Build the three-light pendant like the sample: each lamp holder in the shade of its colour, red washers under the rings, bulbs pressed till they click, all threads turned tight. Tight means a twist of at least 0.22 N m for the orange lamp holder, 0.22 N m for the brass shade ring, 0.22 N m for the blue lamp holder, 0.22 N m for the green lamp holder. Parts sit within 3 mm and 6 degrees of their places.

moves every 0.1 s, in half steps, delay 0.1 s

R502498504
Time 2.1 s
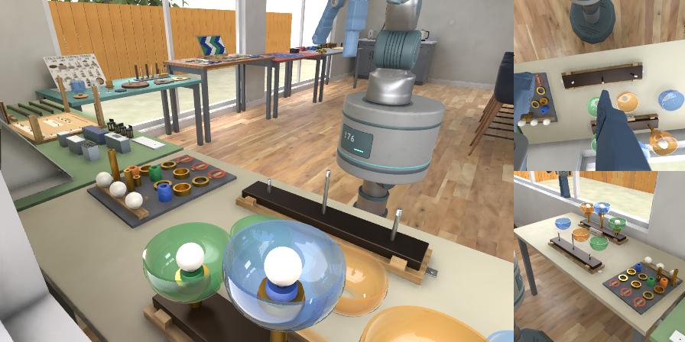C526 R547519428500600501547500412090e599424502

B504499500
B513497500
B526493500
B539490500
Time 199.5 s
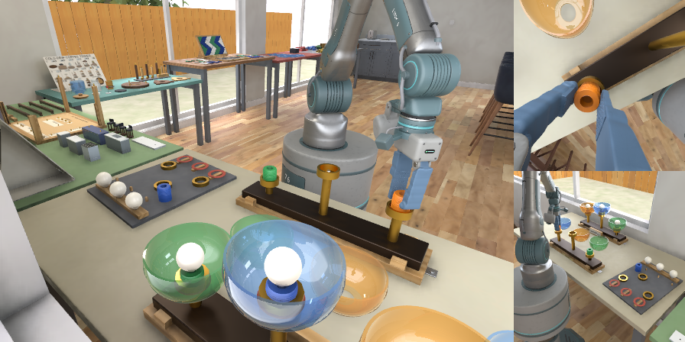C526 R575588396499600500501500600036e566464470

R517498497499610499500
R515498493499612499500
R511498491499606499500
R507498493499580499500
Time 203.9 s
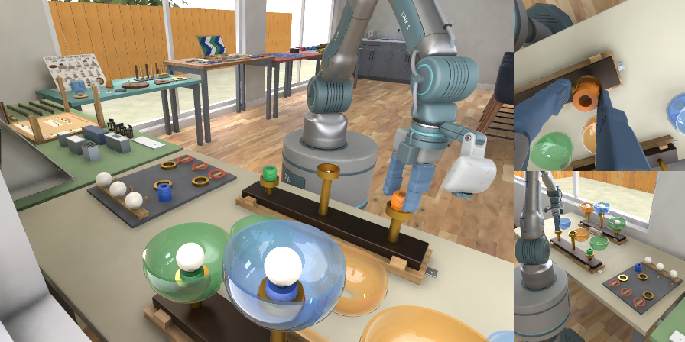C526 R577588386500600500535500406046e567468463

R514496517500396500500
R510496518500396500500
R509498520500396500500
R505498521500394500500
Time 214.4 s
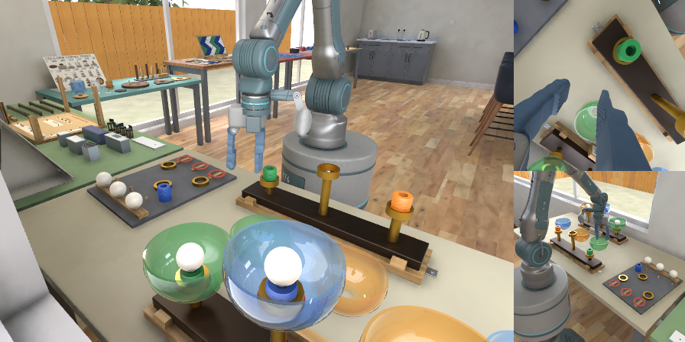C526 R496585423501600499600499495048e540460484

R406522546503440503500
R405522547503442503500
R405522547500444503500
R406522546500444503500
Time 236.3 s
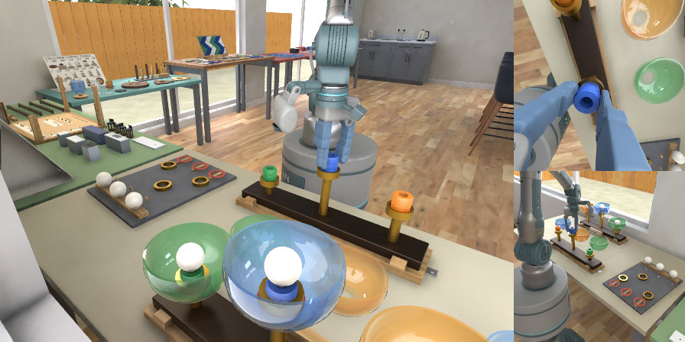C526 R538578415500600500404500471036e555457490

R500498508500534500500
R500498506500512500500
hold
hold
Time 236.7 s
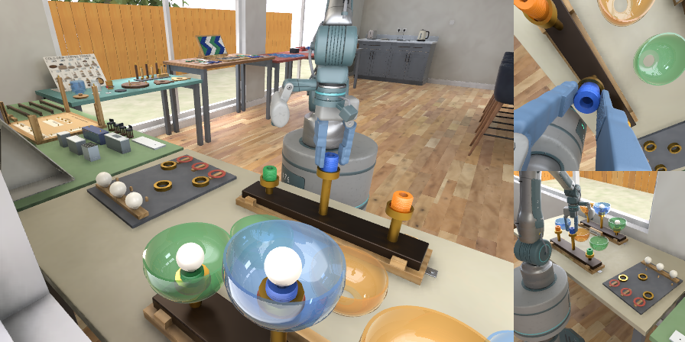C526 R537578416500600500400500494036e555457491

R500498503500500500510
hold
hold
hold
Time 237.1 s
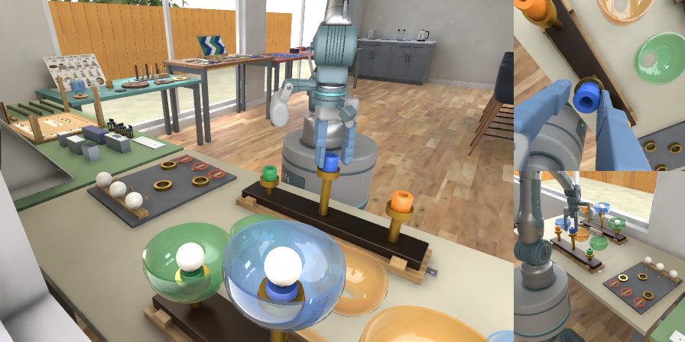C526 R537578416500600500400500494046e555457491

hold
R499496504
R497496503499486501500
R497496497499462501500
R503498491501436501500
R507498487501412501500
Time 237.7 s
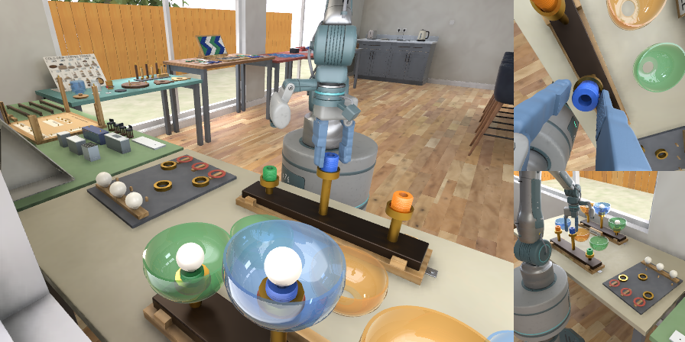C526 R537577416500600500403500474046e554457491

R511498486500400500500
R514496488500396500500
R515496493499394501500
R518498495499394501500
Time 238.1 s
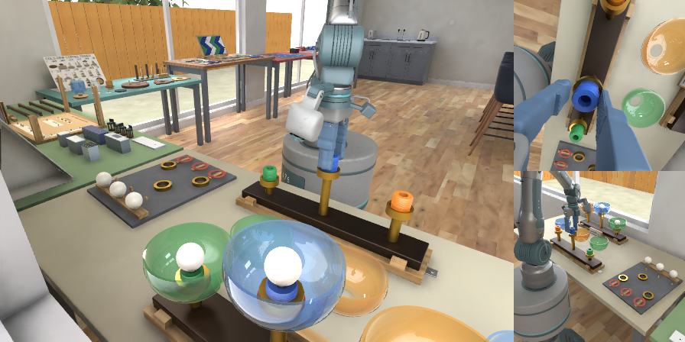C526 R539577412500600500447500415046e555457488

R520498500500396500500
R520498502500396500500
R520498505500394500500
R519496510500394500500
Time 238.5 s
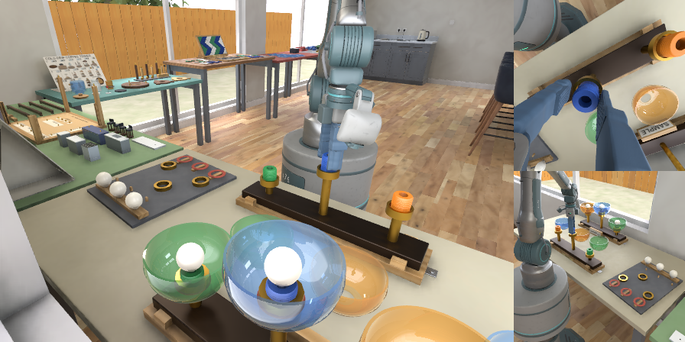C526 R543578412499600500524500403046e556457488

R516496512500396500500
R514498517500396500500
R512498520500394500500
R509498520500394500500
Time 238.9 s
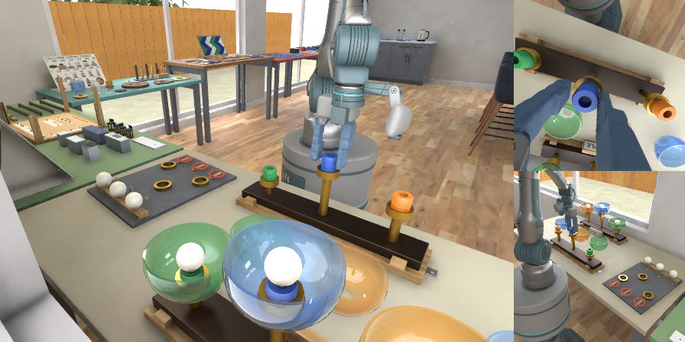C526 R546578415500600500586500450046e557457491

R505498521501396501500
R500498520501396501500
R496498521501394501500
R492498520500394500500
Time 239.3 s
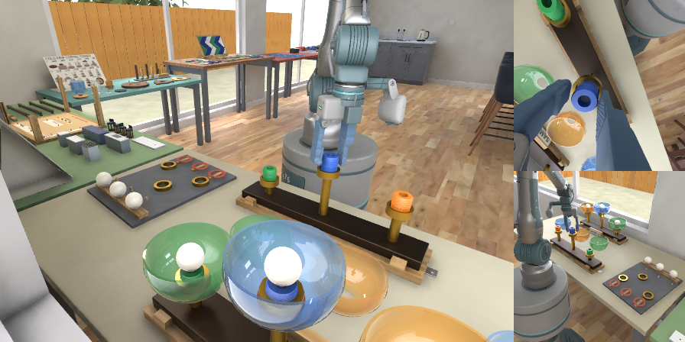C526 R547578418500600500596501527046e557456494

R490498519500396500500
R488498516501396501500
R485498513501394501500
R483498509501394501500
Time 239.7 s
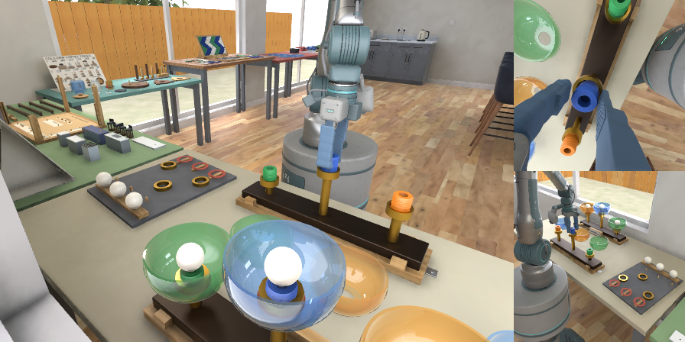C526 R544578422500600500548500588046e557456497

R483498506500396503500
R482498502500396503500
R484496499501406501500
R489496495500424500500
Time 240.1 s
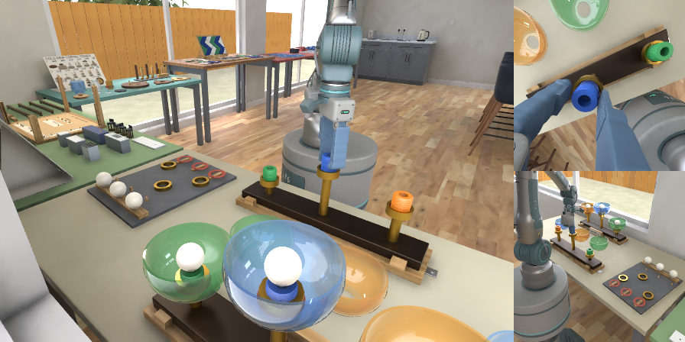C526 R540578422500600500472500596046e556456497

R496498496499450501500
R497498500499478501500
hold
hold
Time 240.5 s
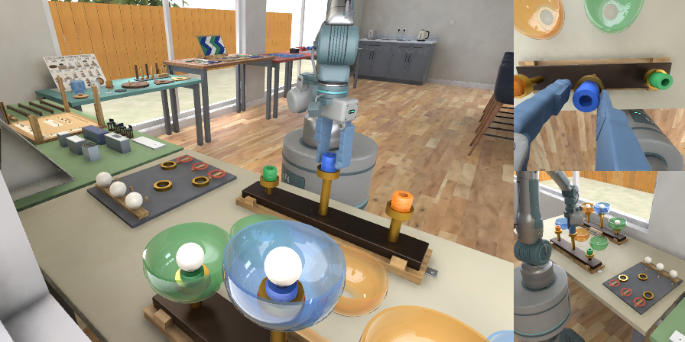C526 R539578421500600500444500583046e556456496

hold
R501498501500500500482
hold
hold
hold
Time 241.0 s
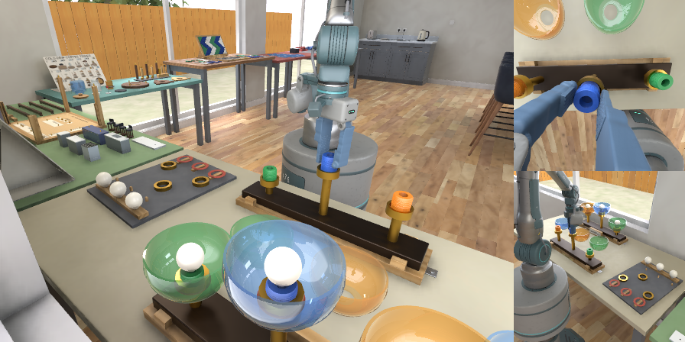C526 R539578421500600500444500583037e556456495

hold
hold
R503496506500514500500
R507496507500538500500
R510496507499564499500
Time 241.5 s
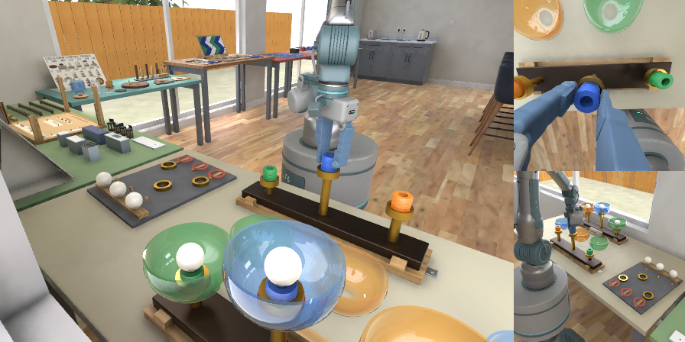C526 R539578421500600500447500585036e556456495

R516496507499588499500
R518496504499602499500
R518496501499604499500
R518496498499604499500
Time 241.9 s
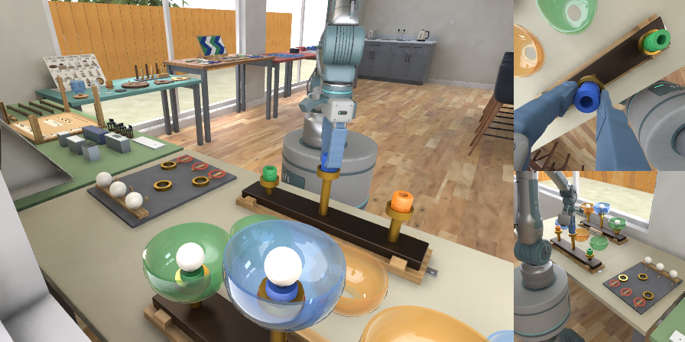C526 R542578422499600500506500600036e556456496

R517496494499604499500
R514496491499606499500
R513496490496606499500
R510496487496604499500
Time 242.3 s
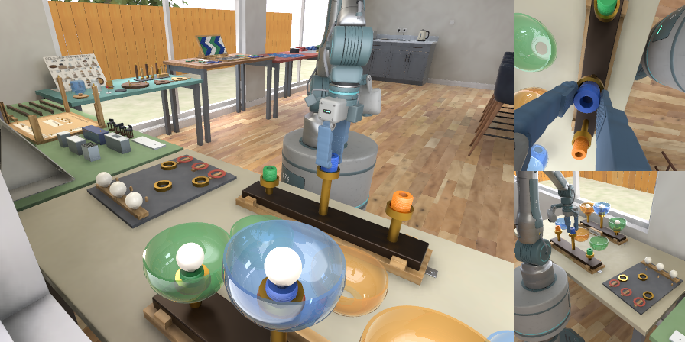C526 R545578420499600501576500565036e557456495

R505496486497604500500
R503496486497606500500
R500496486497606500500
R497496486497606500500
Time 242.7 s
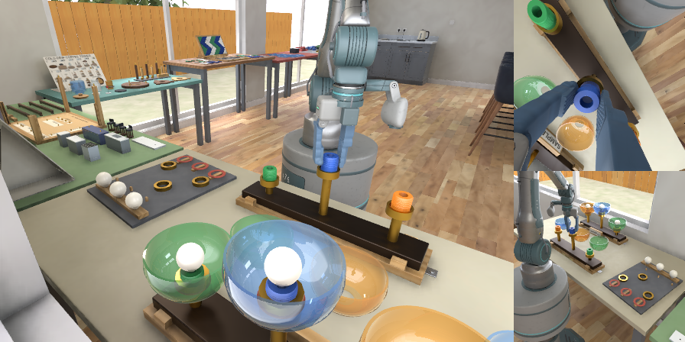C526 R546578417500600501600500491036e557456492

R493496487497606500500
R490496490497604500500
R489496492497604500500
R486496495497606500500
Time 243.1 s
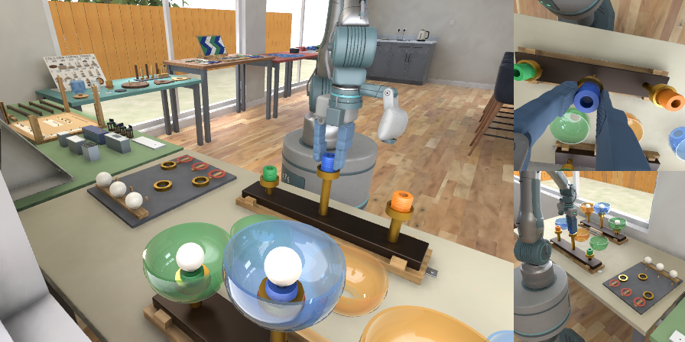C526 R545578413500600501563500423036e556457489

R484496499499606501500
R484496502499604501500
R485496505499604501500
R485496507499606501500
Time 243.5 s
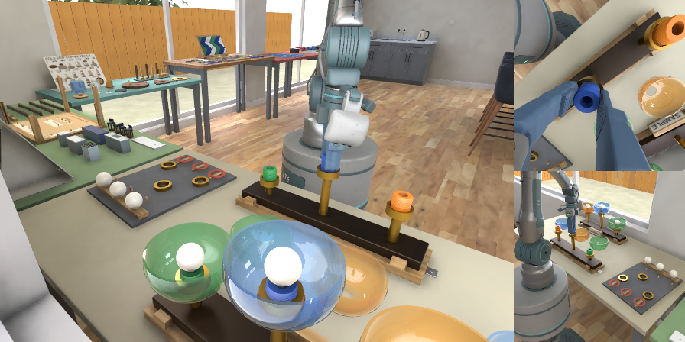C526 R541578412500600501489501401036e555457488

R486496512499606501500
R489496514499606501500
R490496516499604501500
R495496517499594501500
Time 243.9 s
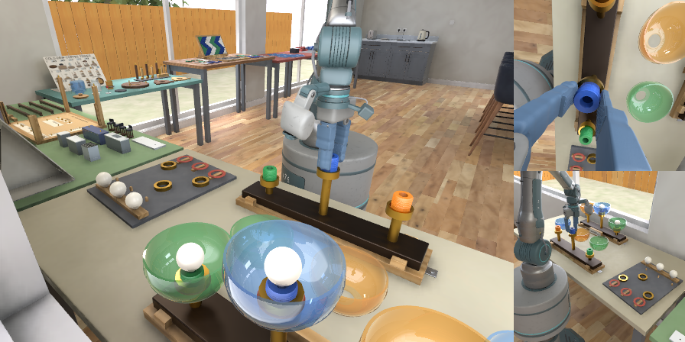C526 R538578414500600500421500439036e554457489

R497496514499576501500
R499496510500548500500
R500496506500520500500
hold
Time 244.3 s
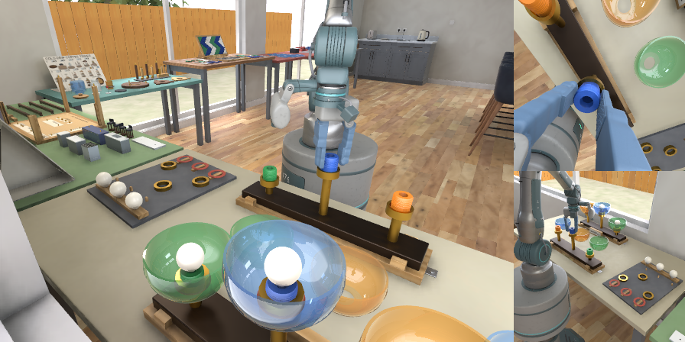C526 R537578416500600500400500491036e555457491

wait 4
R500494503
hold
hold
R500494503500500500510
hold
hold
hold
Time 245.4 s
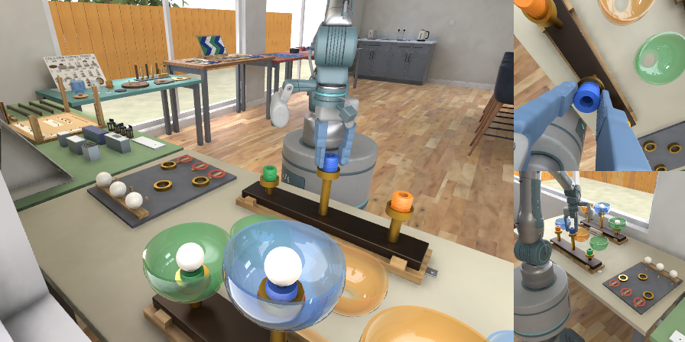C526 R537578417500600500400500493042e555457491

R500498503
R497498503
R497498500499488501500
R498498496499464501500
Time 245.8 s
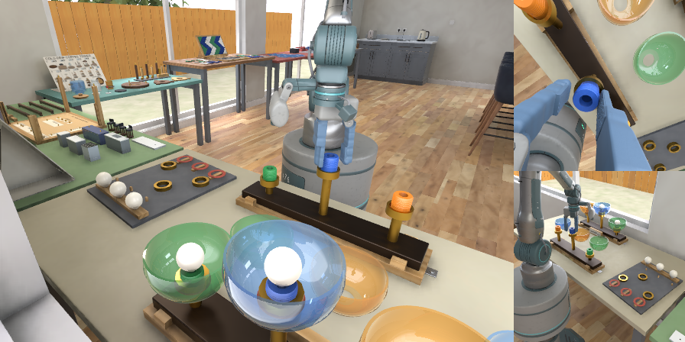C526 R537577417500600500400500493046e554457491

R503498491500436500500
R507498487500412500500
R512498487500400500500
R515498490499396501500
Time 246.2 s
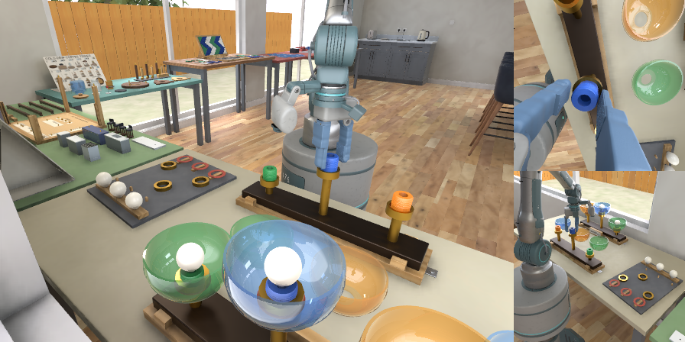C526 R537578414500600500413500451046e554457490

R515496493499394501500
R518496495500394500500
R518498498500396500500
R518498501500396500500
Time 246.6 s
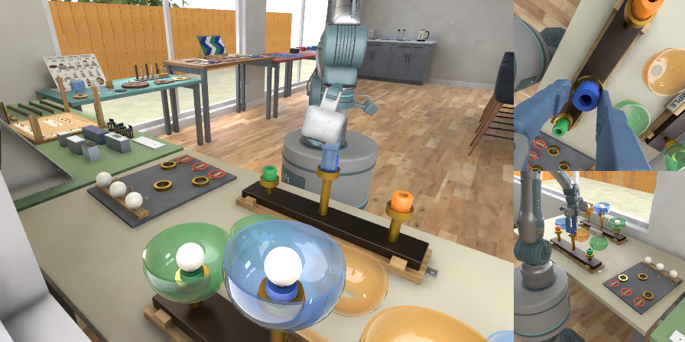C526 R540577412500600500475500403046e555457488

R520496505500394500500
R519496510500394500500
R517498514500396500500
R514498517500396500500
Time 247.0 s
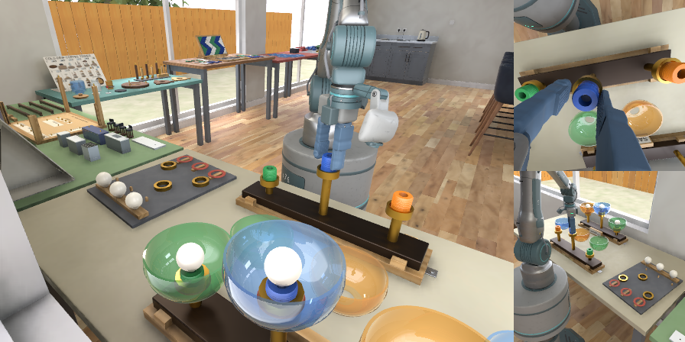C526 R544577412500600500552500414046e556457489

R513498518500394500500
R509498520500394500500
R503498520500396500500
R499498521500396500500
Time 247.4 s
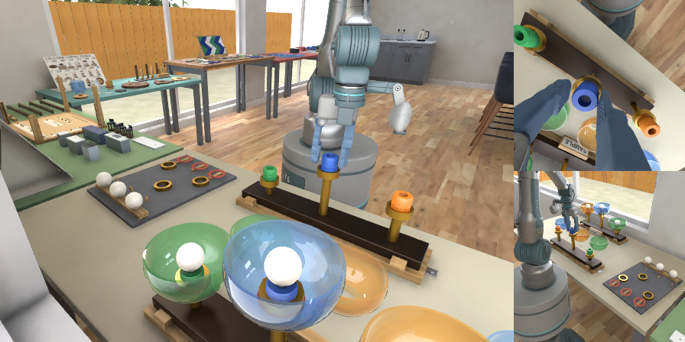C526 R547578416500600500597500478046e557456492

R496498521500394500500
R493498521501394501500
R490498519500396503500
R488496516500396503500
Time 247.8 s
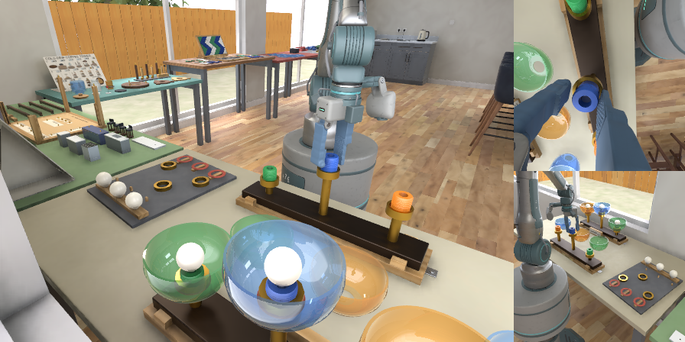C526 R546578420500600500584500554046e557456495

R485496513501394501500
R483498509501394501500
R482498505501396501500
R483498503501396501500
